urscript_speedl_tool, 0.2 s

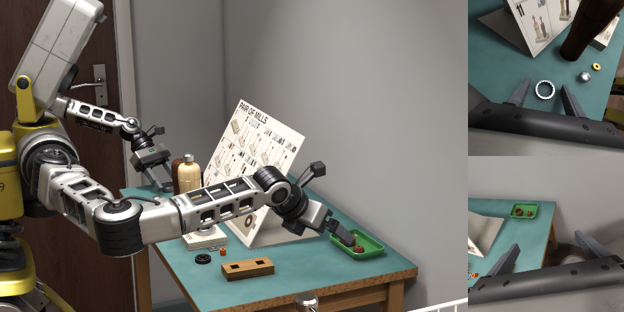R 172 621 1397, 55 66 51, 68 0 -73, 110. L -213 748 2045, 55 67 -51, -68 0 -73, 59. Base. Camera 773, -1 31 95, 100 2 0

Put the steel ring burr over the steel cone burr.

speedl(in_tool([0.000, 0.000, 0.000, 0.00, 0.00, 0.00]), a=5) # right
rq_move(0) # right
speedl(in_tool([0.003, -0.003, 0.003, -0.03, -0.01, -0.03]), a=5) # left
rq_move(117) # left
set_base([0.000, 0.000, 0.00])
